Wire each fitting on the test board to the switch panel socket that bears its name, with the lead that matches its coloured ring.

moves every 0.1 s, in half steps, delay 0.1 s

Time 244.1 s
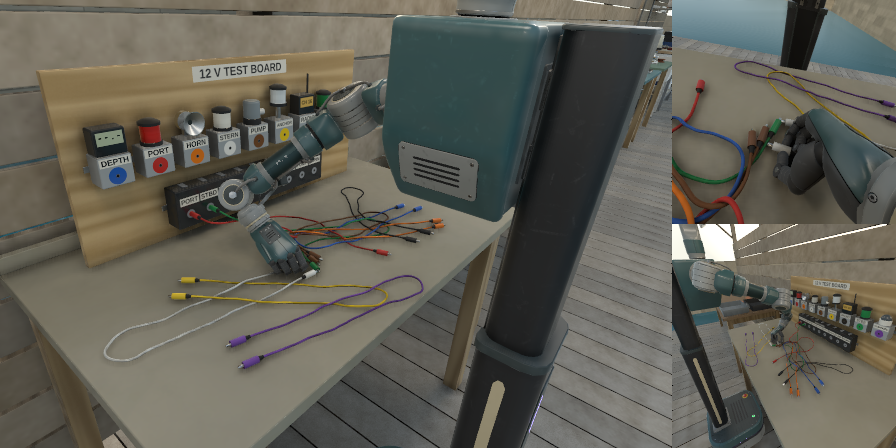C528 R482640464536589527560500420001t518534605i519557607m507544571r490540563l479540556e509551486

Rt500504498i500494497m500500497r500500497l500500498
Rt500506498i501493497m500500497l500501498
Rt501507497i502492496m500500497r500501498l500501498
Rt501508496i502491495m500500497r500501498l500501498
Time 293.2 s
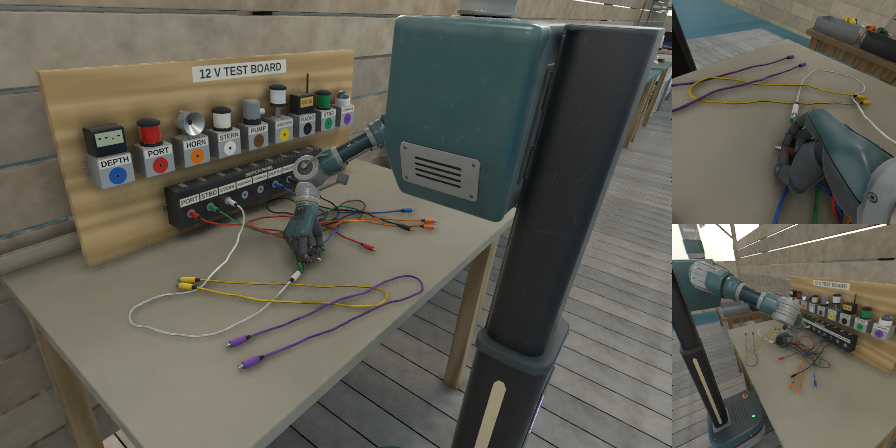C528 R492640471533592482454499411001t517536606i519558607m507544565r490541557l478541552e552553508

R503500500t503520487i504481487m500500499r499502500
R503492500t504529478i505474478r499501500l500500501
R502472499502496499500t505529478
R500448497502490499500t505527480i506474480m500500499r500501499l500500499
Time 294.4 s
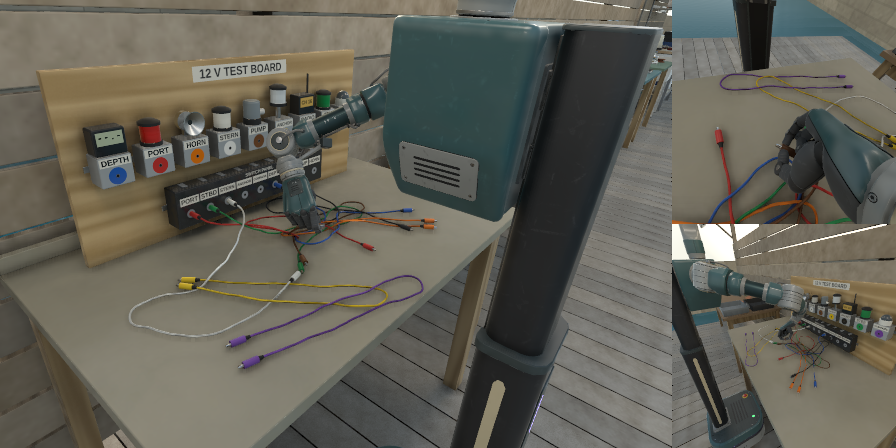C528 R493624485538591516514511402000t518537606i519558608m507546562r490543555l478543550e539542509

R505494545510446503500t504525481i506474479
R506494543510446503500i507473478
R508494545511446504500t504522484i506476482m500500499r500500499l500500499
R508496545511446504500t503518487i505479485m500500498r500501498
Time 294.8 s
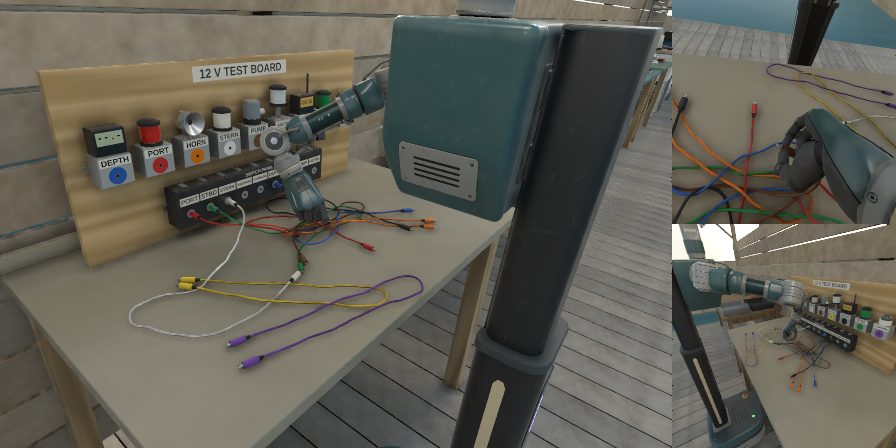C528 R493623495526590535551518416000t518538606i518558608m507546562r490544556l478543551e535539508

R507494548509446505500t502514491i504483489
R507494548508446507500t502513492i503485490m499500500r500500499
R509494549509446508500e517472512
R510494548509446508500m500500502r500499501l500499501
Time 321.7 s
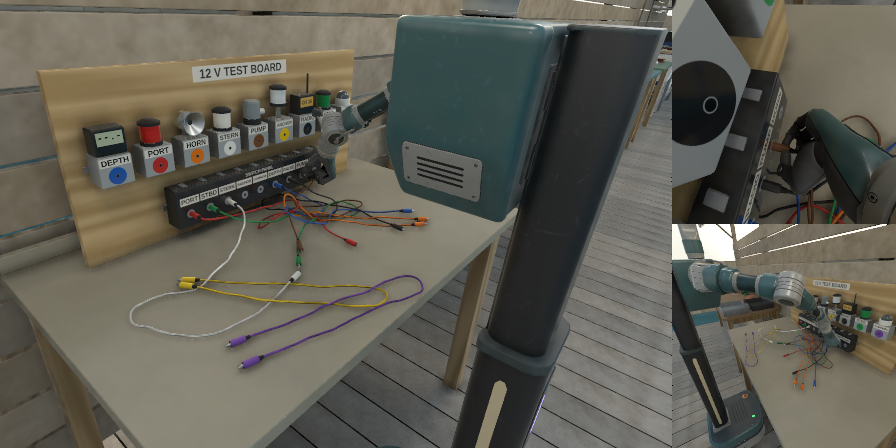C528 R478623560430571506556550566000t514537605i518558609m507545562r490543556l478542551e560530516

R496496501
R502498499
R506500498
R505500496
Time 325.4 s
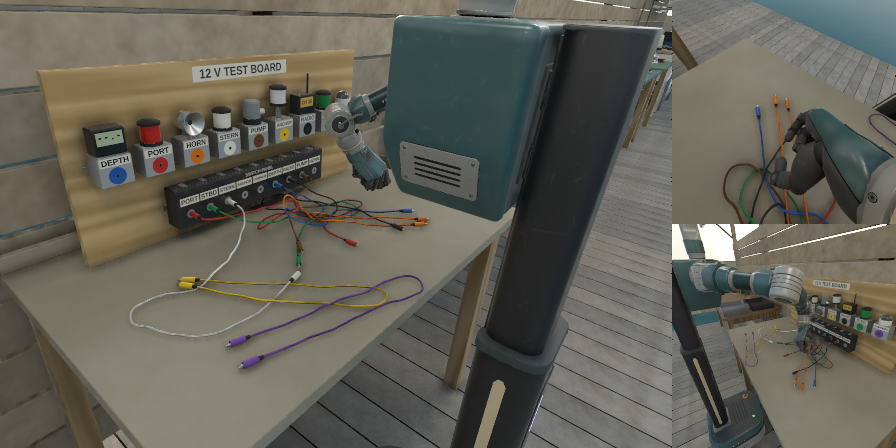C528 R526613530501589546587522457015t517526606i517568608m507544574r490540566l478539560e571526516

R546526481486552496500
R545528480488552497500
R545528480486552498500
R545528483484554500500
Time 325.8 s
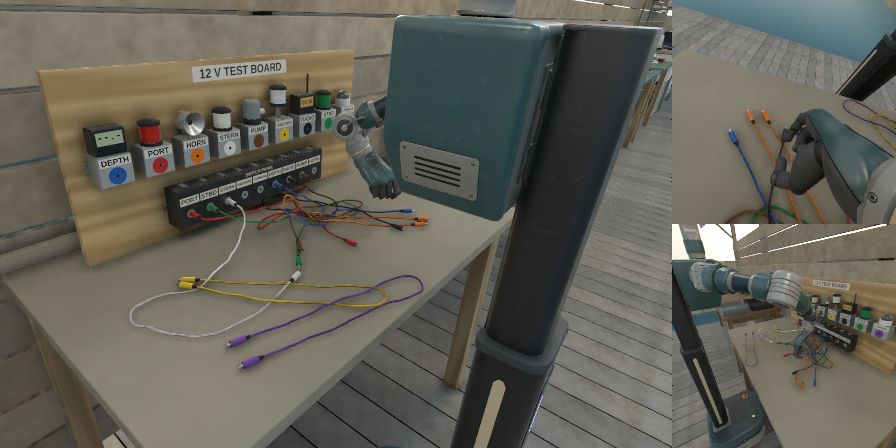C528 R537619526520592533565513425015t517526606i517568608m507544574r490540566l478539560e574529516

R543530484486552501500
R542530485487548503500
R536526487488540504500
R530520489492532503500
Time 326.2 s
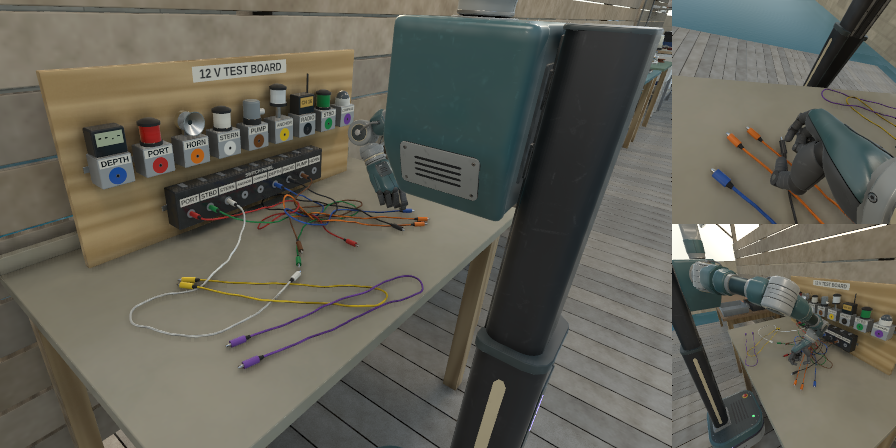C528 R546625523529595514532504405015t517526606i517568608m507544574r490540566l478539560e581532515

R518514491494522502500
R511506494497512502500
hold
hold
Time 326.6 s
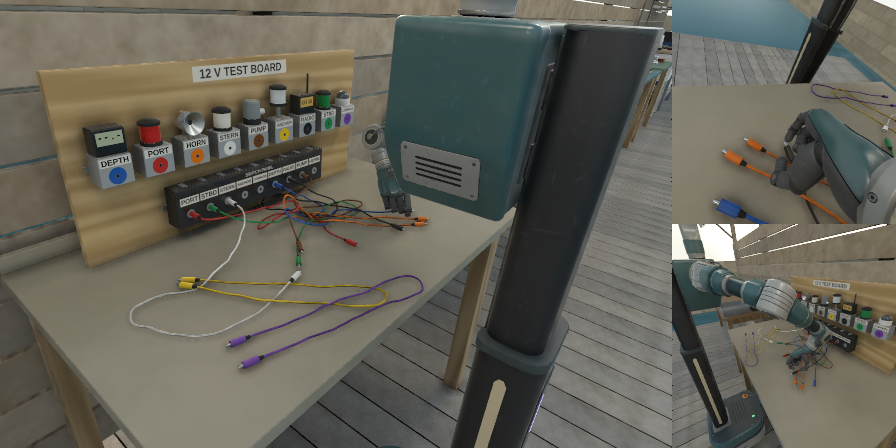C528 R551629521529596504515500401015t517526606i517568608m507544574r490540566l478539560e585533514

hold
hold
R512504499502502499500
R524510499502504499500
R537516499500506500500
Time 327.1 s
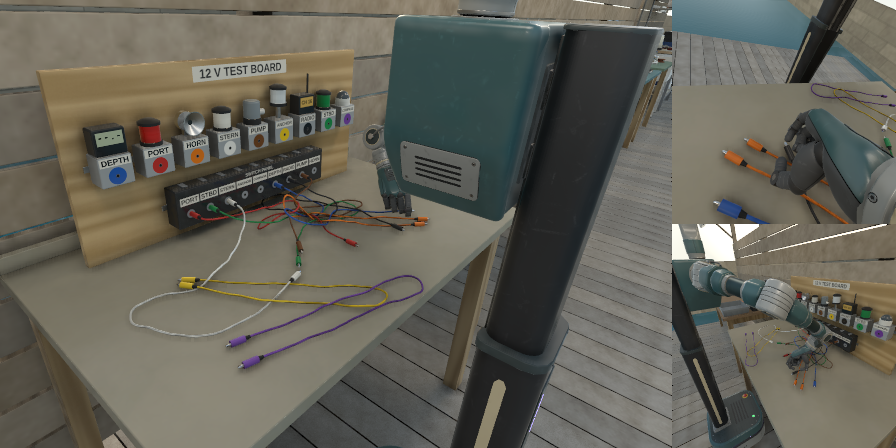C528 R552629521529596504515500401015t517526606i517568608m507544574r490540566l478539560e585533513

R540518499500506500500
R536524500500506500500
R527530499500506500500
R516530500500504500500
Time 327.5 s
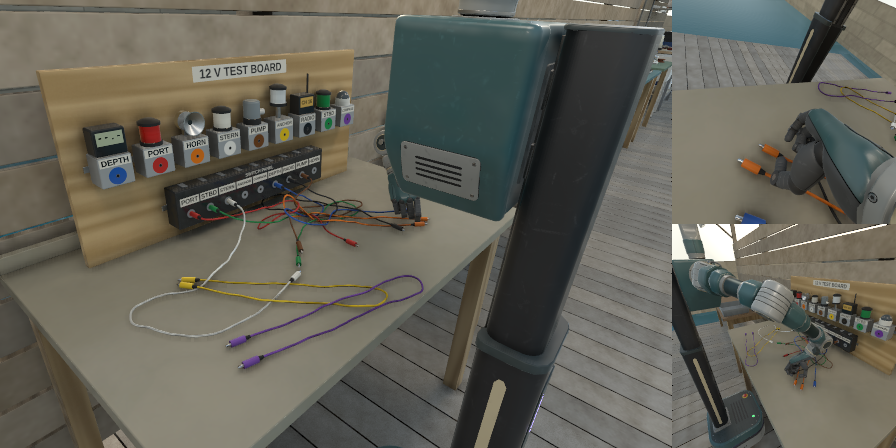C528 R560633521529596503510500401015t517526606i517568608m507544574r490540566l478539560e589534512

R506528498502502499500
R500520497502502499500
R500514497
R500506497t500500501
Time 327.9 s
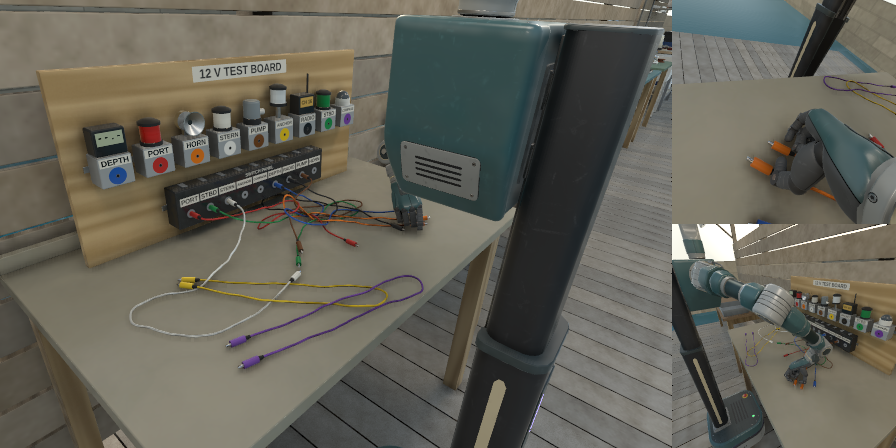C528 R561639522530595502508500400014t517526606i517568608m507544574r490540566l478539560e587537512

hold
hold
Rt500502501i500497500
Rt500504500i500495500
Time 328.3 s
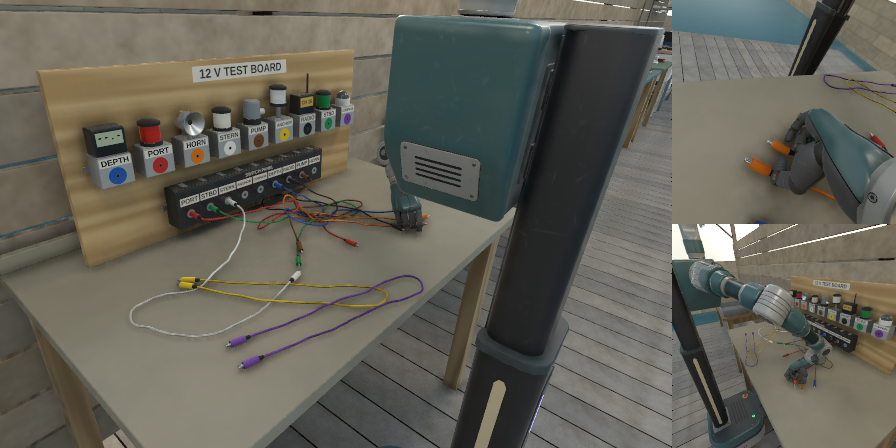C528 R561640522530595503508501400014t517527606i517568608m507544574r490540566l478539560e587537512

R503504498t500504500i500495500
Rt500503500i500495500
Ri500495500
R503502498t500503500i500495500
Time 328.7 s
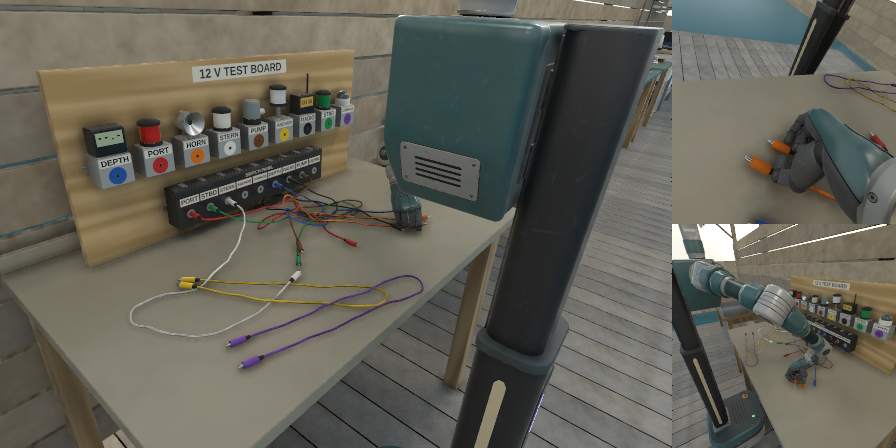C528 R561640522530595503508501400008t517530606i518563608m507544574r490540566l478539560e587537512

Rt500503500i500495500
Rt500504500i500495500
Rt500504500i500495500
Rt501502499i501498499
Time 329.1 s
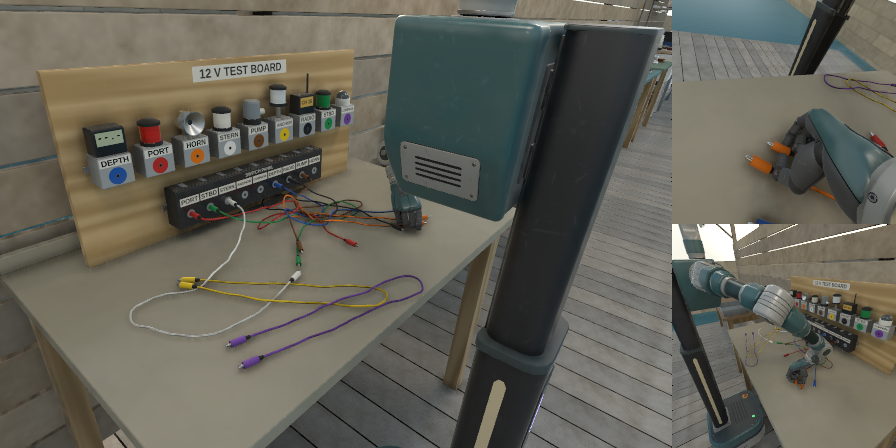C528 R561640522530595503508501400003t517532606i518557608m507544574r490540566l478539560e587537512

Rt501507497i501494496m500500498r500501498l501501498
Rt501511495i502490494m500500497r500500497
Rt501511495i502489494m500500497r500500497l501500497
Rm500500497r500500497l500500498
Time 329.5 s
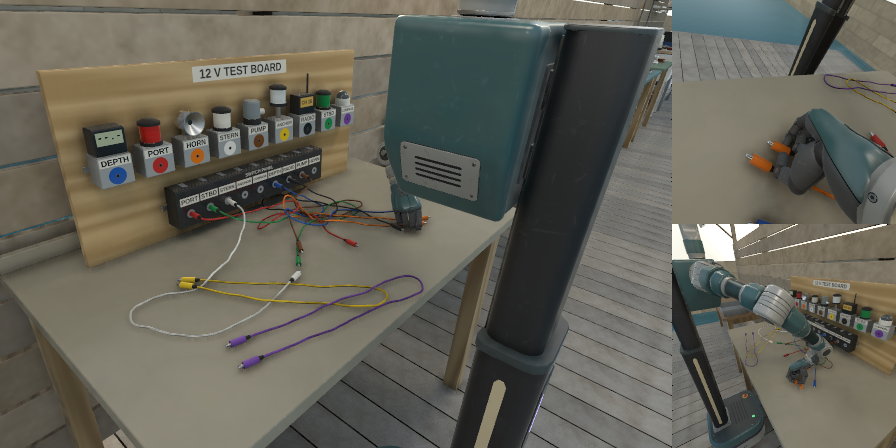C528 R561640522530595503508500400001t518534606i519556607m507544572r490540564l479540558e587537512

Rm500500497r500500497l500500498
Rm500500497r500500497l501500498
Rm500500497r500500497l501501498
hold
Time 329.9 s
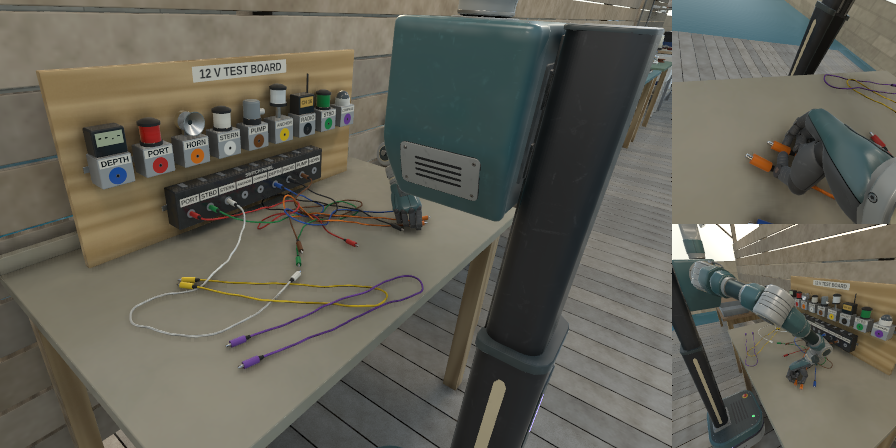C528 R561640522530595503508500400001t518534606i519556607m507544568r490540561l479540555e587537512

Rm500500497r500501497l500500498
hold
Rt501511495m500501497l500500498
hold
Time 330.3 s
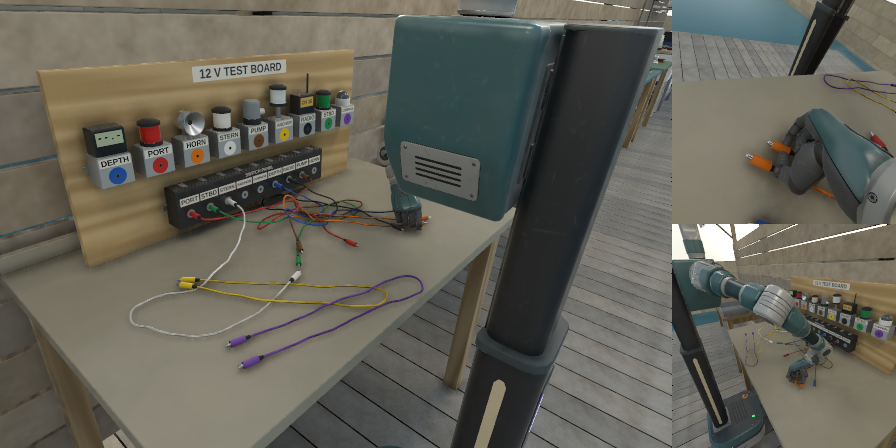C528 R561640522530595503508500400001t518534606i519556607m507544564r491541557l479540552e587537512

Rr499501499l500501499
Ri502488494
R502496496t502520488i504481487m500500501r499502500l500501500
R502490496t504529479i505473477
R500472497500498500500t505530478i504473476r500501500
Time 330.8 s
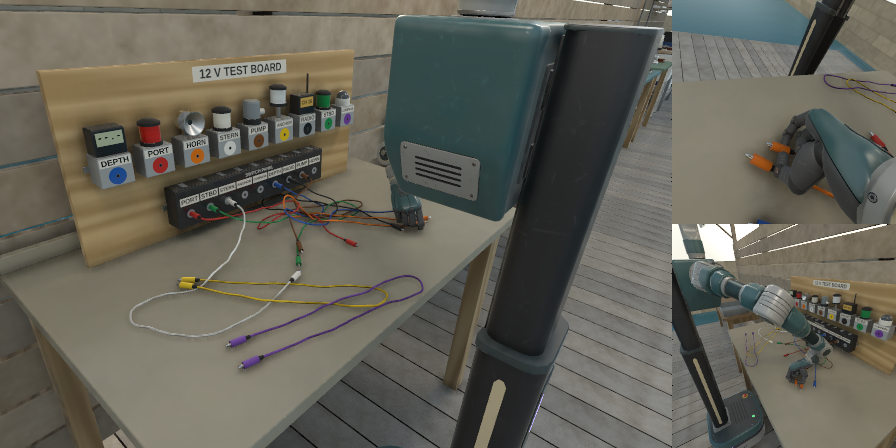C528 R561640522530595503508500400001t517535606i521555608m507545563r490542557l478541551e587537512

R499450498500494500500i506473476m500500499
R493440501504480499500r500500499l500500499
R484442505510462500500e505470503
R473454511513452500500e486476508
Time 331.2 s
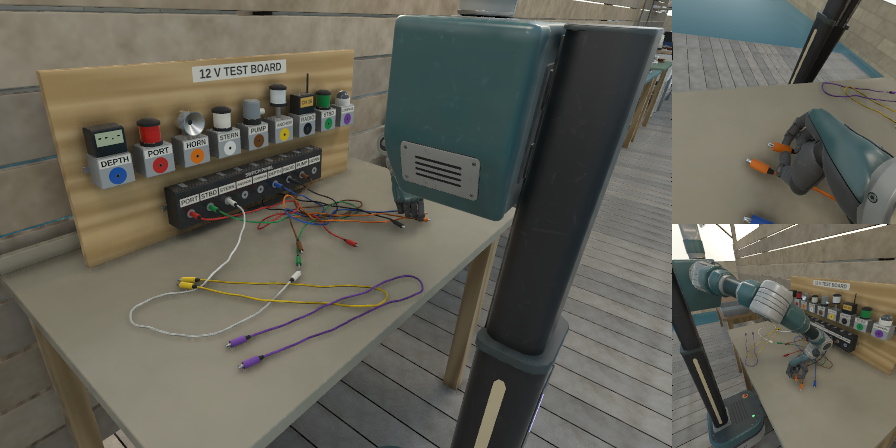C528 R561632522530595505514501401000t515536605i519556607m507545563r490543557l478541551e591533512

R464466516513448500500e475486510
R459478519510448500500e469494509
R456486522511450501500e466500509
R457490523512450503500e472500507
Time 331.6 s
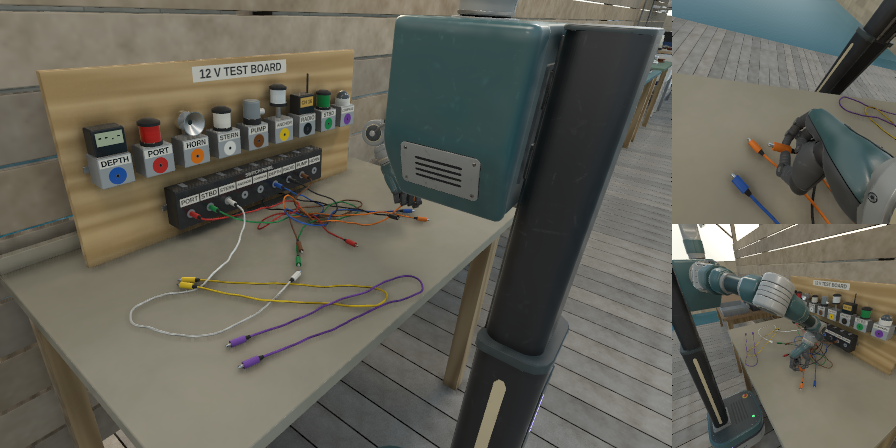C528 R554624526523594523549509413000t515537605i519556607m507545563r490542556l478541551e587529514

R455492523512450506500
R457494523511450507500
R456494525511450507500
R457492526511448507500
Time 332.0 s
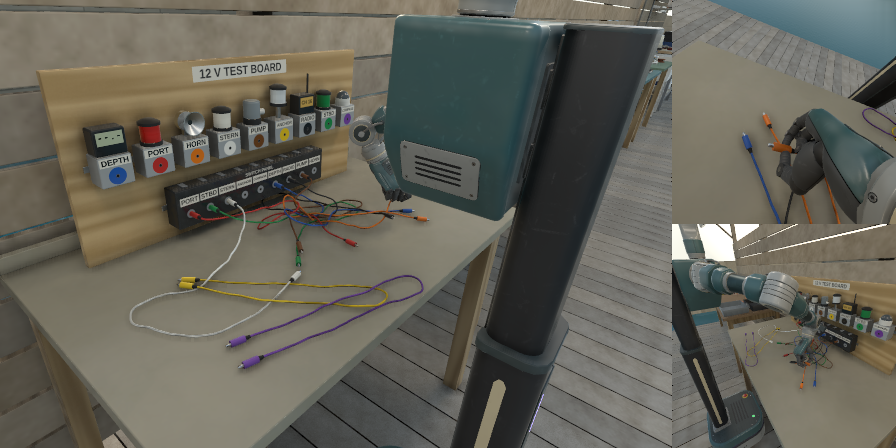C528 R543623532509593537576518437000t515537605i519556608m507545563r490542556l478541551e582529515

R457492526509448508500
R459492525507450509500
R459492525507450509500
R458492528506450511500
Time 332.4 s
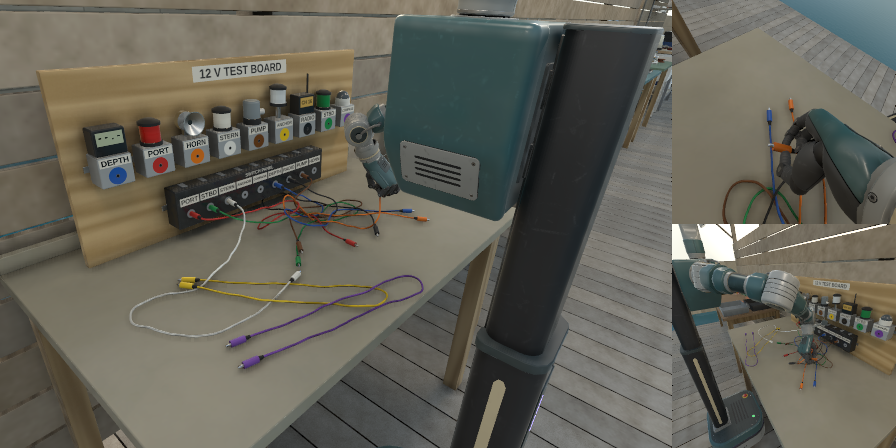C528 R533621539488590541592525471000t515537605i519556608m507545563r490542556l478541551e580528515

R457492529504450512500
R458492531504450512500
R458492531504450512500e512490499
R458492531501450512500e512490499
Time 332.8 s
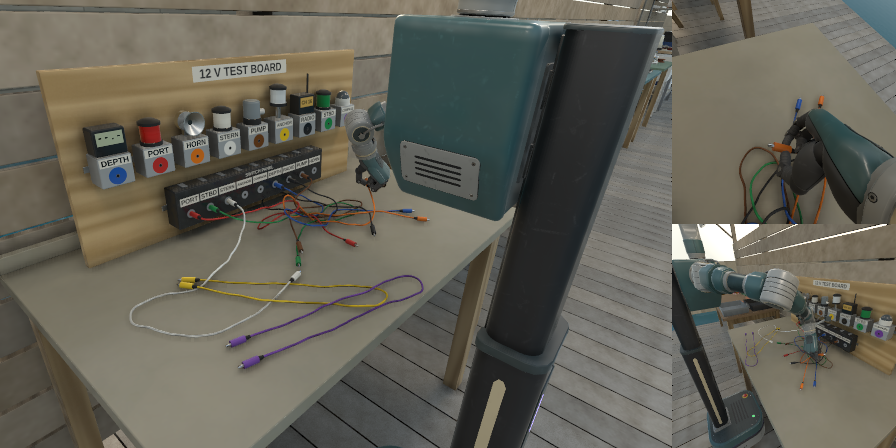C528 R523620545467587536594533507000t515537605i519556608m507545563r490542556l478541551e582527515

R458492531501450512500e512490499
R458494531500450513500
R455494533500448513500
R456500535497448512500
